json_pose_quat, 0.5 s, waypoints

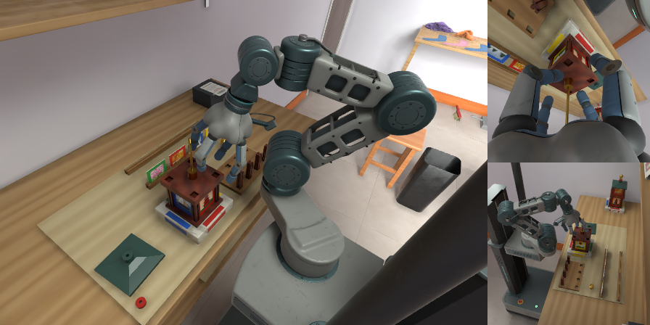R 349 32 218, 24 20 -95, -6 98 19, 43, tips 0 -27 157, 64 0 164, 0 36 159, -63 0 164. Base. Camera 31 381 655, 40 -61 -68, -80 -60 8
{"arm": {"position": [0.349, 0.032, 0.218], "rotation": [0.125, -0.019, 0.987, 0.101], "gripper": 0.043, "thumb": [0.000, -0.027, 0.157], "index": [0.064, 0.000, 0.164], "middle": [0.000, 0.036, 0.159], "ring": [-0.063, 0.000, 0.164]}, "base": [0.000, 0.000, 0.000]}

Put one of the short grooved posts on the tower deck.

{"arm": {"position": [0.347, 0.025, 0.216], "rotation": [0.120, -0.021, 0.987, 0.101], "gripper": 0.034, "thumb": [0.000, -0.026, 0.158], "index": [0.040, 0.000, 0.164], "middle": [0.000, 0.027, 0.157], "ring": [-0.039, 0.000, 0.164]}}
